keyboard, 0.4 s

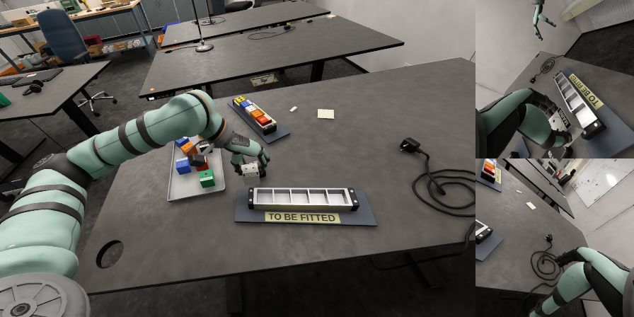R 389 320 133, 0 100 0, 42 0 91, 81, tips 13 -10 103, 18 89 104, 3 90 105. L -17 374 302, -1 100 -1, -100 -1 -6, 36, tips 13 -14 105, 17 -62 105, 3 -62 106. Base. Camera 500, -10 73 68, 99 13 0

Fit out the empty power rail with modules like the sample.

L> d84 f7 s22 e5 x15
